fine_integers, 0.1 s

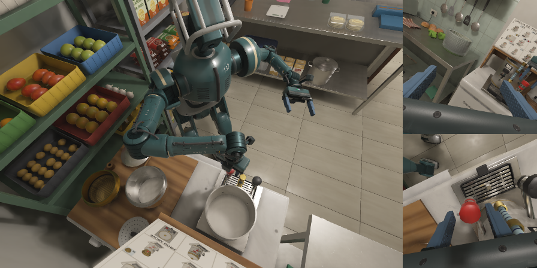R 466 -130 178, -1 1 -100, 91 42 0, 52. L 403 286 207, 86 -51 -7, -48 -84 25, 110. Base. Camera 661 -325 863, -49 21 -84, 48 88 -6
46581,-13041,17765,-16839,-26373,-124,5205,40344,28645,20732,19596,-2735,17040,11000,0,0,0

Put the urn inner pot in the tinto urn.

46582,-13040,18415,-16815,-26375,-101,5205,40344,28642,20738,19597,-2739,17040,11000,-3,2,-1
